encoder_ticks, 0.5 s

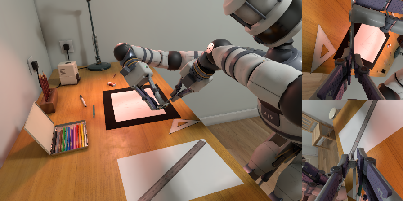R joints 117 29 115 66 130 94 -9, 480 -54 882, -32 74 -60, 68 -26 -69, 16. L joints 141 26 94 118 88 57 -44, 402 -85 886, 32 -60 -73, 47 -57 67, 4. Torso joints 310. Camera 633 573 1201, -19 -88 -43, -97 24 -6
3383,2383,3360,2798,3524,3121,1947,16,3651,2343,3119,3386,3046,2696,1550,4,310

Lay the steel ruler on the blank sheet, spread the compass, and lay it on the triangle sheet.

3385,2380,3359,2790,3522,3126,1942,8,3614,2382,3151,3362,3142,2674,1438,0,310
